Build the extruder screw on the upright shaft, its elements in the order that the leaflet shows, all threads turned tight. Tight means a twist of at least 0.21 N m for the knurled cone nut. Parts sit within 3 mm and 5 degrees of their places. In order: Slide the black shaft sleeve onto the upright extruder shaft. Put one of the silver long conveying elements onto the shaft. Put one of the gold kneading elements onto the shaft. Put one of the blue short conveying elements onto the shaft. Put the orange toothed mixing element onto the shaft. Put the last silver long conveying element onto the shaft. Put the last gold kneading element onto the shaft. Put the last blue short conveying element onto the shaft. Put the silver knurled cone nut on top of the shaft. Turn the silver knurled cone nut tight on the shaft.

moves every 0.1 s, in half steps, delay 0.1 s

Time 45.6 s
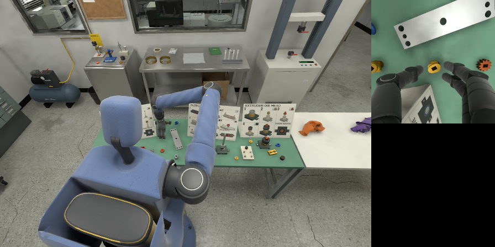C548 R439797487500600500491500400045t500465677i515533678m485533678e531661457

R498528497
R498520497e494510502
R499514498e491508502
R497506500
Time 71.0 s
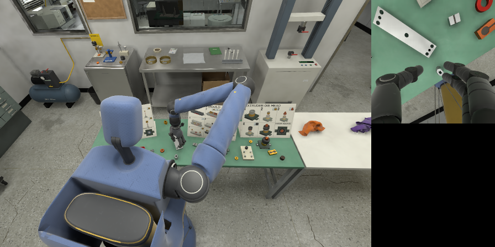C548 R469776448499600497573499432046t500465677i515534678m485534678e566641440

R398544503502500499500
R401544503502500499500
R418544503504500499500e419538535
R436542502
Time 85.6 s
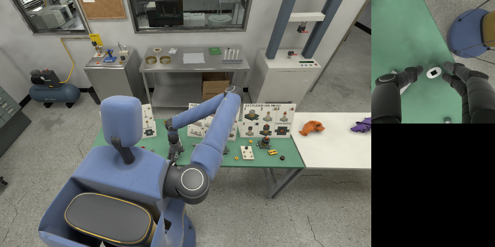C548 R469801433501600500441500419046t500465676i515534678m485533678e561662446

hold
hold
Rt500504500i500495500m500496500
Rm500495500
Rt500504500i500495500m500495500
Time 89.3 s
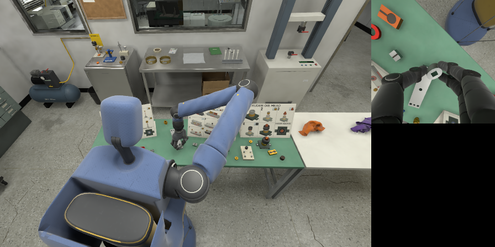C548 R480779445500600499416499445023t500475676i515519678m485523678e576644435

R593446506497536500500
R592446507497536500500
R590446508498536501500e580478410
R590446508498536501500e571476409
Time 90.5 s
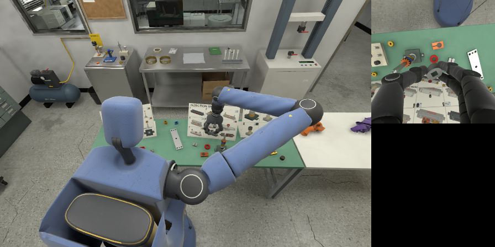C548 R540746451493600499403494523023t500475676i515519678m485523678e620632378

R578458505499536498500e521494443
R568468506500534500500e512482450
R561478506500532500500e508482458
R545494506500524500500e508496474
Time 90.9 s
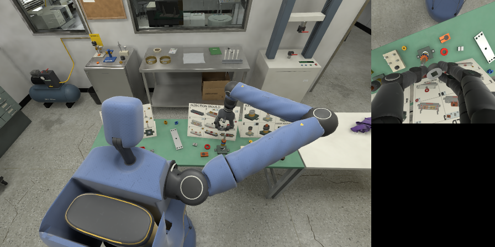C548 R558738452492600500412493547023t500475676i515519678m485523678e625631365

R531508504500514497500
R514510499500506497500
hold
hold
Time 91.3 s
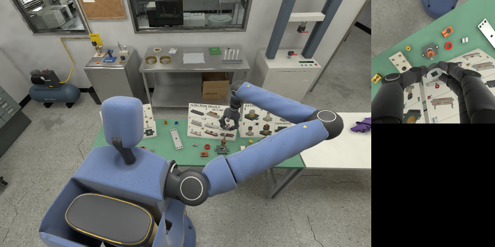C548 R566739453493600501419494558023t500475676i515519678m485523678e626630361

hold
R497496500
R498498497
R492502486
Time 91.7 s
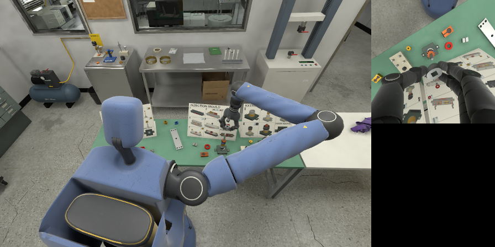C548 R565739453493600501419494558023t500475676i515519678m485523678e626630361

R486508475502500499500
R486518475
R489526483
R494526492
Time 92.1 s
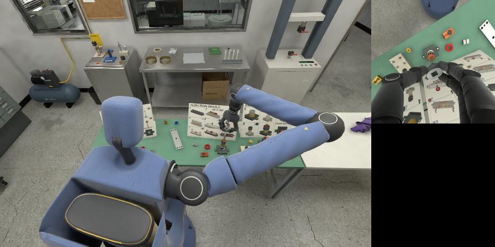C548 R564741450494600502418494558023t500475676i515519678m485523678e627632360

R496522498
R497518500
R498518497e501510502
R498522497e503510500
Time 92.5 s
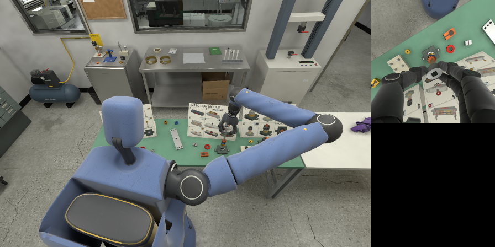C548 R563747449494600501418494558023t500475676i515519678m485523678e628635361

R499526498e502514503
R497542500e503522508
R497556500e506530508
R499558498e506532508
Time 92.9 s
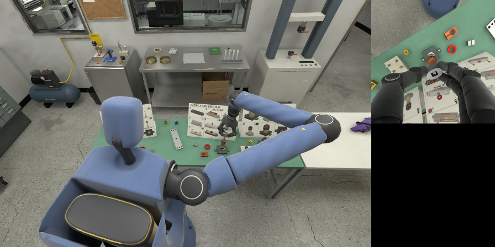C548 R563754449493600501418494558023t500476676i515519678m485522678e628637362

R499550498e503528510
R499536498e504520505
R499522498t500505499i500497500m500495498
R499510498t500502500i500499500m500498500
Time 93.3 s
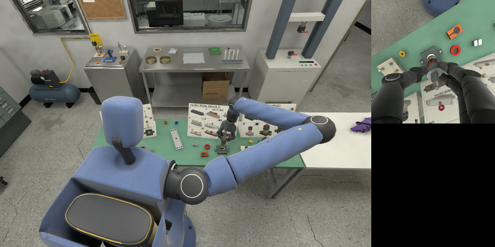C548 R563765449493600501418494557022t500476676i515519677m485522678e628642365

Rt500499500i500501500m500501500
Rt500498500i500502500m500502500
Rt500497500i500503500m500503500
Rt500496500i500504500m500504500
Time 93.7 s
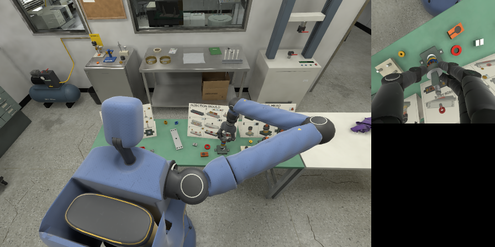C548 R563767449493600502418494558026t500474677i515521678m485524679e628643365

Rt500493500i500511500m500508500
Ri500509500
hold
hold
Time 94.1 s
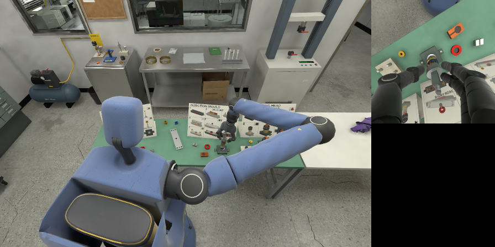C548 R564767449493600502418494558040t500468677i515530678m485531679e628643365

hold
hold
R496478498t500499500i500502500m500501499
R496456498500500497500
R496430498499500496500t500499500
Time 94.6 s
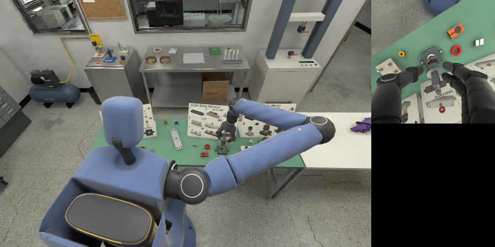C548 R563766449493600501418494558044t500466677i515532678m485532678e628642365

R494412499499500496500e491456492
R484404502499496496500
R471410508498492497500
R443436521498488497500
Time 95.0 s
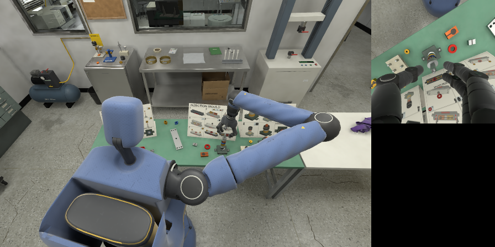C548 R563749449496600502418496557046t500465677i515533678m485533678e627634363

R420466537499486498500e460464572
R406498548499488498500e450474595
R402516556499488498500e449486601
R405530557500490500500e446504603
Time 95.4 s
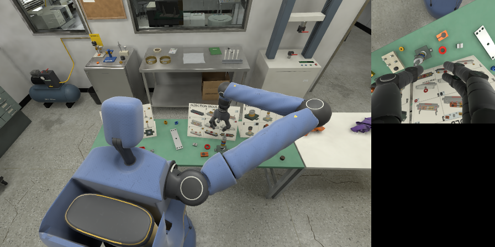C548 R548741456498600501413498549046t500465677i515533678m485533678e618626377

R409534556500492500500e447510597
R409534556501492502500e441512594
R407534557501490502500
R406534555503490500500
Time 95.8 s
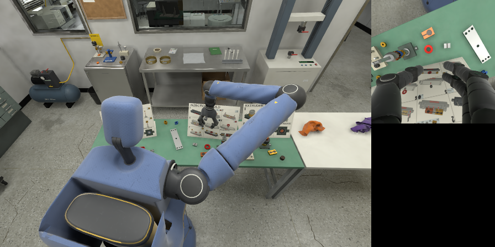C548 R529749468498600499410499543046t500465677i515533678m485533678e605625400

R406534555502490499500e432524588
R406534555502490499500e427520585
R406534555503492500500e425522579
R406534555503492500500e424526575
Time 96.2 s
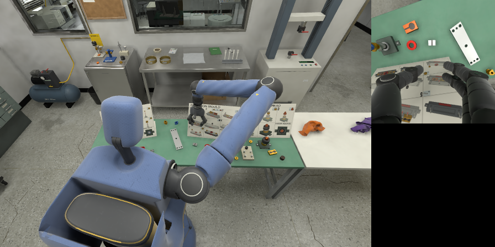C548 R509757480499600499407500537046t500465677i515533678m485533678e589629419

R409536556503490500500e421532571
R407536557503490500500e419534568
R409536558503492500500e415532564
R409536558502492499500e411534562
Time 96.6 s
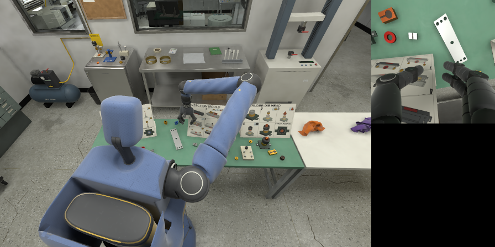C548 R490765492499600499405500530046t500465677i515533678m485533678e571634435

R411538559502490499500e410536557
R411538559503490500500e411538552
R413540560503490500500e404540549
R415542561503490500500e403542545
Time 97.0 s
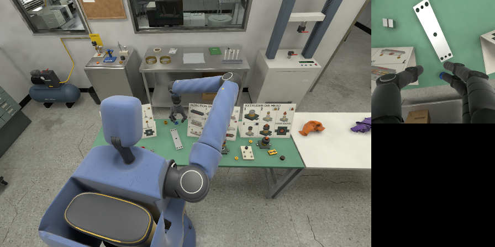C548 R471773505500600499403500524046t500465677i515533678m485533678e551641447

R415544564502490499500e398544541
R417544562502488499500e394546537
R420544560503488500500e399546530
R432544553503490500500
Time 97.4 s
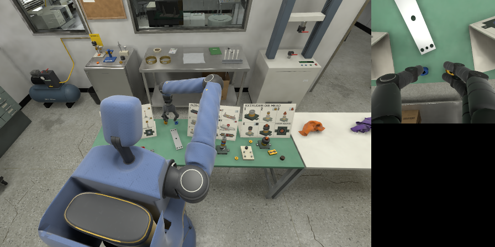C548 R453783518500600498401501516046t500465677i515533678m485533678e529649456

R448542541503492500500
R465538527504494499500
R481532515504496499500
R495518506
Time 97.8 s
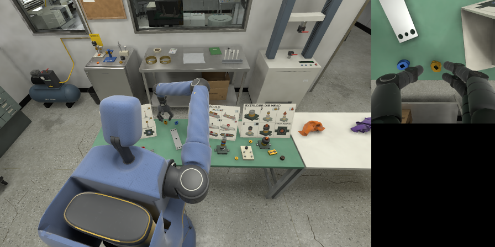C548 R441792527500600499400501510046t500465677i515533678m485533678e513657460

R500506500
hold
hold
R499498498500500500500
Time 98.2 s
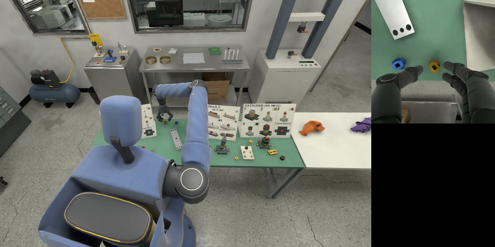C548 R440795528501600500400501509046t500465677i515533678m485533678e512659460

hold
R497506500
R494520499
R494530499
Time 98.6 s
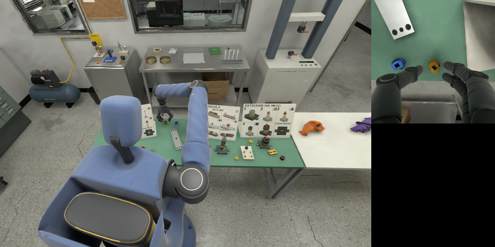C548 R440796528500600500400500509046t500465677i515533678m485533678e512660460

R496530501
R497526500
R499520498
R499510498
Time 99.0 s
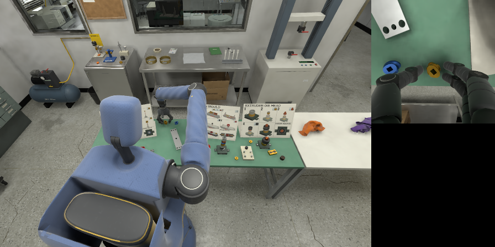C548 R440803529501600500400501509046t500465677i515533678m485533678e510665461

R499502498
Rt500505500i500496500m500497500
Rm500496500
Rt500505500m500496500
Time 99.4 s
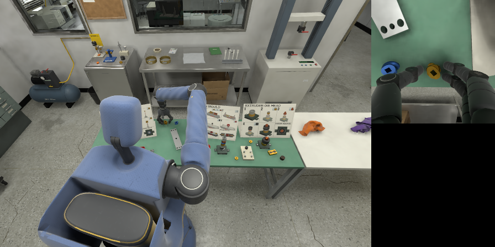C548 R440803529500600500400500509042t500467677i515532678m485532678e510666461

Rt500505500i500496501m500496501
Rt500505500i500496501m500496501
Rt500505500i500495500m500495500
Rt500502500i500495500m500494500
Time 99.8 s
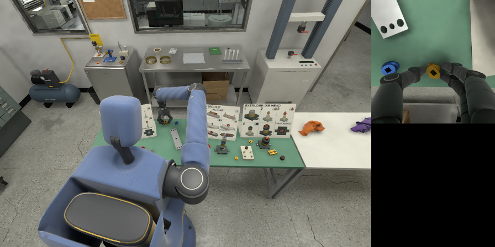C548 R440803529500600500400500509033t500473677i515528678m485527678e510666461

Rt500499500i500494500m500494500
Rt500499500i500495500m500495500
Ri500500499m500495500
Ri500501500m500494500
Rt500501500i500499500m500499500
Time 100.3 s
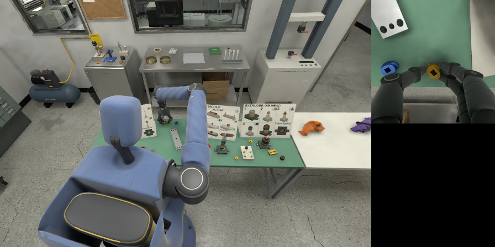C548 R439803529500600500400500509027t500473677i515525678m485520678e510666461

Rt500505499i500496500m500498499
Rt500508498i500494499m500496498
Rt500509497i500493498m500494498
R499494498
R499486498i500493498m500494498e490492500
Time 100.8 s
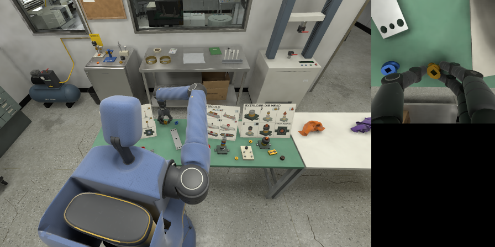C548 R440803529500600500400500509024t500475676i515524678m485520678e510666461

R499476498
R499468498
R500468497
R499468498
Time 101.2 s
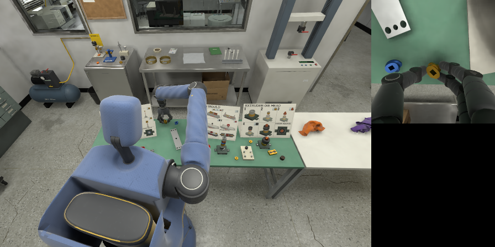C548 R440800529501600500400500509022t500476676i515523678m485519678e510662461

hold
hold
R498498497
hold
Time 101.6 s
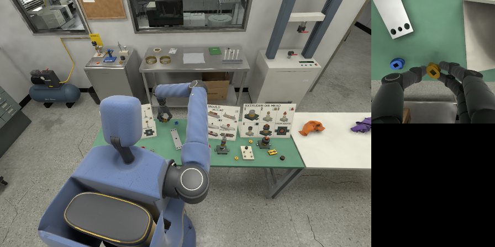C548 R440796529500600500400500509022t500476676i515523678m485519678e511660460

R500492497
R507478492500498500500
R518460484500494500500
R537446466500488500500
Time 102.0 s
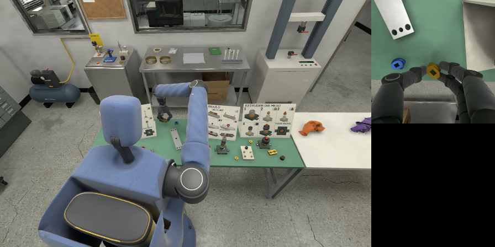C548 R440794528500600500400500508022t500476676i515523678m485519678e512659460

R554440453499484498500e566440481
R567438443499482498500e573436476
R570440437499482498500e579440471
R575446437499482498500e582450469
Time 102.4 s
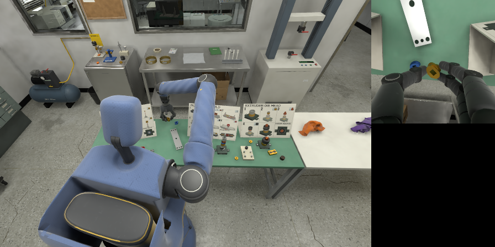C548 R451783519501600501400501498022t500476676i515523678m485519678e526646456

R576448438499484498500e580450466
R578452437499486498500e579452461
R577454440499486498500e576456458
R582456439498484497500e578458454
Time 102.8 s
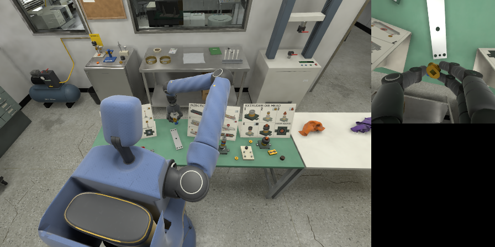C548 R467772507502600502401502486022t500476676i515523678m485519678e544634448

R583456440498484497500e576460451
R585456444499484498500e575460447
R587456445499484498500
R587458445499484498500
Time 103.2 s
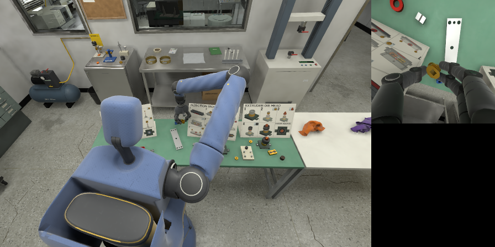C548 R485764495503600502403503475022t500476676i515523678m485519678e561624437

R588460447500484497500
R589458448500484497500e568466432
R587458450498484497500e566466428
R587458450498484497500e569476426
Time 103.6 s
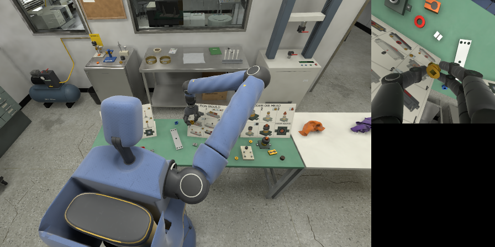C548 R505755484503600504407504464022t500476676i515523678m485519678e578617423

R589462448500484497500e570480420
R589462448500484497500e569480416
R589462448500486497500e566484413
R587462450500484497500e564488410
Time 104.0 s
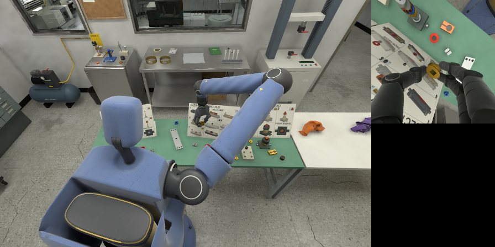C548 R524748473504600504412506453022t500476676i515523678m485519678e593611405

R589462448499484498500e561492406
R587462450499482498500e560498405
R587466450500482497500
R576476454500482497500e562534414
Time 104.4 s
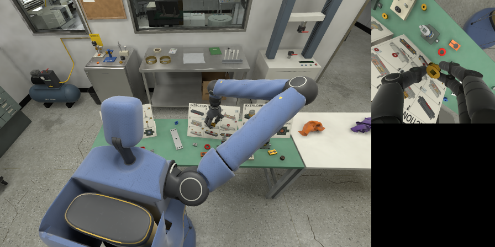C548 R543740463504600505418506443022t500476676i515523678m485519678e607609384

R563486461499486498500e556546431
R548502473499490498500
R529512485500494497500
R511510491
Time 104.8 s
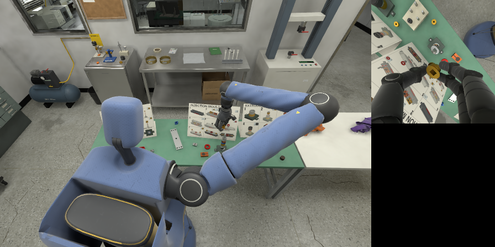C548 R558737455503600507425507434022t500476676i515523678m485519678e618616369

hold
R498496497499500498500
hold
R499498496
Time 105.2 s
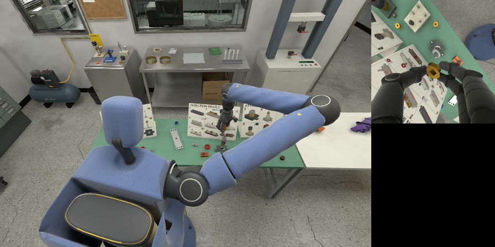C548 R560739454505600506426508433022t500476676i515523678m485519678e619617368

R505502486
R512508476
R513518475
R509526483501500502500
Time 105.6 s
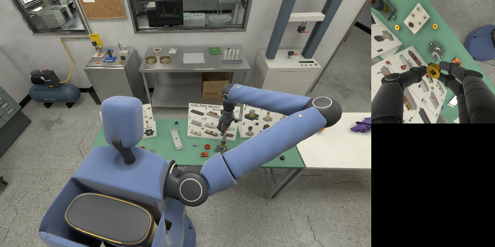C548 R561740451505600506426508433022t500476676i515523678m485519678e620618365

R504526492
R499522496
R497518500
R496520498e508526504
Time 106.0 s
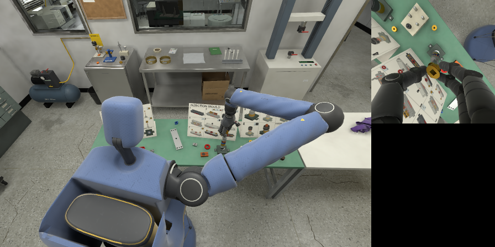C548 R563746449504600506426507433022t500476676i515523678m485519678e622622364

R496520498e512536503
R499522498502500499500t500505499i500493498e512538503
R499532498
R498540497
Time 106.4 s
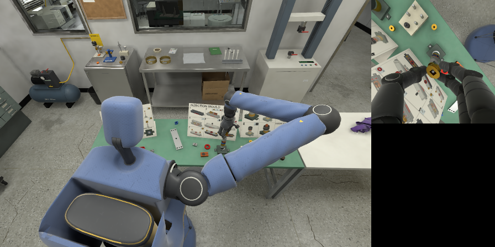C548 R563751449504600507426508433022t500476676i515523678m485519678e624628365

R499536498
R499524498t500504499i500495499m500496499
R499512498t500501500i500498500m500499500
Rt500499500i500501500m500501500
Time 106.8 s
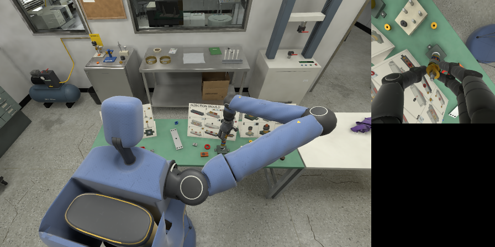C548 R563759449504600507426508433022t500476676i515522678m485519678e625632368

Rt500498500i500502500m500502500
Rt500496500i500503500m500503500
Rt500495500i500504500m500504500
Rt500493500i500507500m500513500
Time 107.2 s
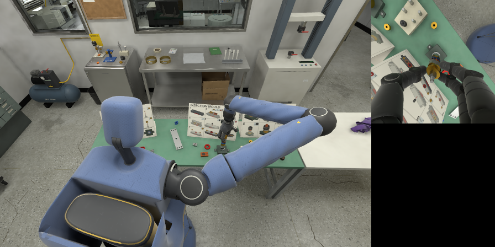C548 R563760449504600507426508433027t500473676i515525678m485521678e625632368

Rm500513500
Rm500508500
Rm500502500
Rm500499500
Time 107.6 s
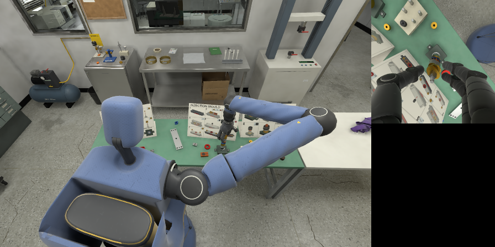C548 R563760449504600507426508433043t500467676i515531678m485533678e625632368

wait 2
R496480498t500498500i500502500m500501500
R496460498498500501500
R497444500t500499500e496476485
R494438502496502501500
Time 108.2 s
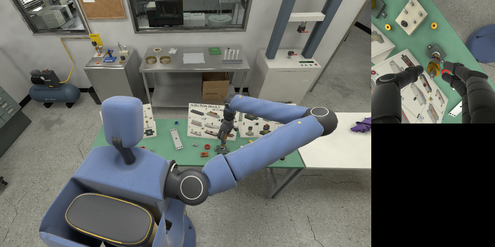C548 R563756449504600507426507433045t500465677i515533678m485533678e625631366

R474450515497506500500
R452470532498510501500
R428490548498512501500e459480578
R413504555497514500500e451486597
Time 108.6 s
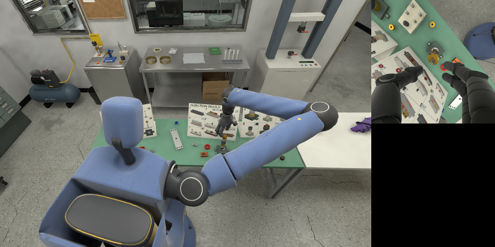C548 R558746452503600505423506436046t500465677i515534678m485533678e621625370

R405512554500514500500e443490600
R403518548500514500500
R404520547501512502500
R403522545500512503500
